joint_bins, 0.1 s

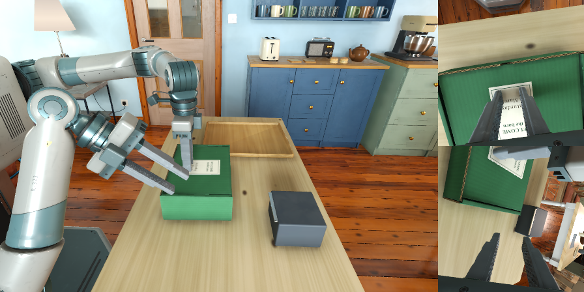R joints 53 22 -24 126 31 -115 123, 675 -184 171, 74 12 -67, 66 11 75, 40. L joints 97 10 -90 76 96 -93 66, 669 -6 96, 0 1 -100, -2 100 1, 30. Torso joints 546. Base. Camera 784 -593 497, -3 87 -50, 100 4 1

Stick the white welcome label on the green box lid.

128 129 127 128 129 129 129 80 128 128 128 128 128 128 128 60 128 128 128 128
